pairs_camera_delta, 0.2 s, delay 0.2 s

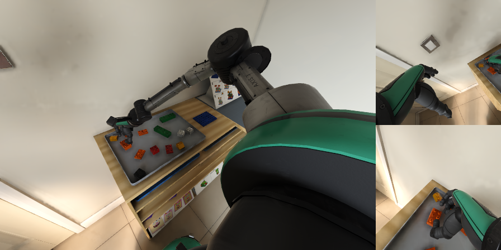R -295 68 609, -23 84 49, -77 -46 44, 24, tips 16 20 106, 16 74 107, 6 43 74, -10 40 66, -21 39 60. L -375 -55 188, -8 75 65, 71 51 -50, 96, tips 15 12 123, 21 -106 124, 4 -106 125, -13 -107 122, -28 -104 102. Base. Head -45 37. Camera 521, 8 -75 -66

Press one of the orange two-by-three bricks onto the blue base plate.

R: position x=+1 y=+2 z=+1 rotation rx=+0.0 ry=-0.4 rz=-0.3 grip=+1 thumb thumb_x=+0 thumb_y=+0 thumb_z=+0 index index_x=+0 index_y=-1 index_z=+0 middle middle_x=+0 middle_y=+0 middle_z=+0 ring ring_x=+0 ring_y=+0 ring_z=+0 little little_x=+0 little_y=+0 little_z=+0 | L: position x=+0 y=+0 z=+0 | base forward=+0 left=+0 turn_left=+0.0
